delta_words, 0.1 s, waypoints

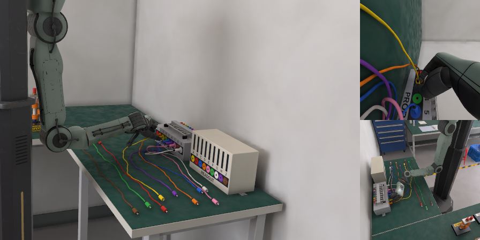R -60 612 1973, 66 58 47, -45 -20 87, 0, tips 20 45 148, 21 70 150, 8 54 76, -14 52 67. Base. Camera 663, 2 26 97, 100 -8 0

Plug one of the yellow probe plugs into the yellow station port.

R right 1 tipaway 0t504530487i506469486m500501499r500500500 B500500500
